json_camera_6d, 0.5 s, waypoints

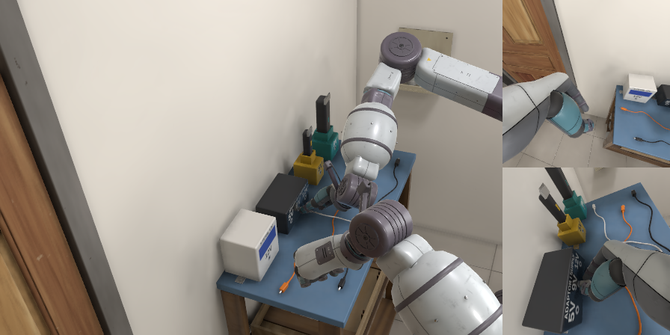R 165 119 1775, -72 44 54, 51 -20 83, 0, tips 21 46 152, 24 73 155, 9 56 78. L 148 217 1237, 19 46 87, 96 -26 -8, 10, tips 22 -37 153, 23 -79 155, 8 -55 93. Base. Camera 1233, -10 -79 -61
{"right": {"position": [0.165, 0.119, 1.775], "rotation": [-0.473, -0.877, 0.083, 0.514, -0.198, 0.835], "gripper": 0.000, "thumb": [0.021, 0.046, 0.152], "index": [0.024, 0.073, 0.155], "middle": [0.009, 0.056, 0.078]}, "left": {"position": [0.148, 0.217, 1.237], "rotation": [-0.191, -0.850, 0.491, 0.963, -0.260, -0.075], "gripper": 0.010, "thumb": [0.022, -0.037, 0.153], "index": [0.023, -0.079, 0.155], "middle": [0.008, -0.055, 0.093]}, "base": [0.000, 0.000, 0.000]}

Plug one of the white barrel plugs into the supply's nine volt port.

{"right": {"position": [0.158, 0.120, 1.779], "rotation": [-0.471, -0.878, 0.082, 0.511, -0.196, 0.837], "gripper": 0.000, "thumb": [0.024, 0.064, 0.146], "index": [0.027, 0.053, 0.147], "middle": [0.009, 0.056, 0.078]}, "left": {"position": [0.147, 0.218, 1.238], "rotation": [-0.192, -0.850, 0.491, 0.962, -0.261, -0.076], "gripper": 0.010, "thumb": [0.022, -0.037, 0.153], "index": [0.023, -0.079, 0.155], "middle": [0.008, -0.054, 0.093]}, "base": [0.000, 0.000, 0.000]}
